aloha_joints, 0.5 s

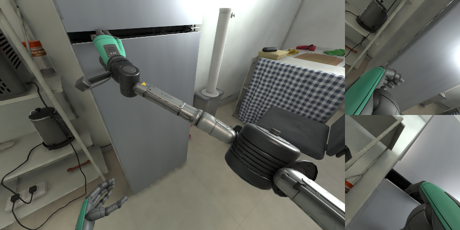R joints 87 -6 -65 65 -30 -28 85, 696 247 490, 77 52 -37, 31 21 93, 74, tips 15 1 125, 21 90 126, 4 90 126, -12 90 122, -27 90 109. L joints -36 12 1 128 -37 -1 136, 402 191 125, 70 -69 -18, -67 -73 13, 76, tips 15 -2 124, 21 -92 126, 4 -93 125, -12 -93 121, -27 -90 109. Torso joints 157. Base. Head 0 24. Camera 200 0 609, 79 0 -61, 0 -100 0
[-0.633, 0.213, 0.014, 2.237, -0.653, -0.013, 2.372, 0.79, 0.015, -0.002, 0.124, 0.021, -0.092, 0.126, 0.004, -0.093, 0.125, -0.012, -0.093, 0.121, -0.027, -0.090, 0.109, 1.514, -0.103, -1.137, 1.141, -0.531, -0.490, 1.480, 0.77, 0.015, 0.001, 0.125, 0.021, 0.090, 0.126, 0.004, 0.090, 0.126, -0.012, 0.090, 0.122, -0.027, 0.090, 0.109, 0.157, 0.000, 0.000, 0.000, 0.001, 0.417]

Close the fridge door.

[-0.638, 0.206, 0.015, 2.240, -0.656, -0.007, 2.370, 0.79, 0.015, -0.001, 0.124, 0.021, -0.093, 0.126, 0.004, -0.093, 0.126, -0.012, -0.093, 0.121, -0.028, -0.094, 0.107, 1.567, -0.065, -1.221, 1.164, -0.518, -0.518, 1.570, 1.00, 0.015, -0.013, 0.123, 0.021, 0.106, 0.124, 0.005, 0.125, 0.119, -0.013, 0.107, 0.122, -0.027, 0.105, 0.102, 0.157, 0.000, 0.000, 0.000, 0.000, 0.417]
